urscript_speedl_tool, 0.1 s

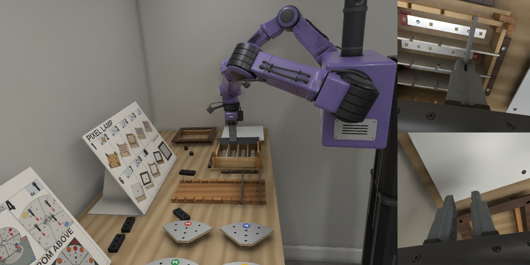R 128 401 1441, 0 100 0, -33 0 -94, 23. L 107 447 1177, 0 100 0, 17 0 98, 2. Base. Camera 531, -3 33 94, 100 8 0

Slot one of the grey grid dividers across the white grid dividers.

speedl(in_tool([0.000, 0.000, 0.000, 0.00, 0.00, 0.00]), a=5) # right
rq_move(192) # right
speedl(in_tool([0.002, 0.005, 0.010, 0.03, 0.03, -0.04]), a=5) # left
rq_move(254) # left
set_base([0.000, 0.000, 0.00])
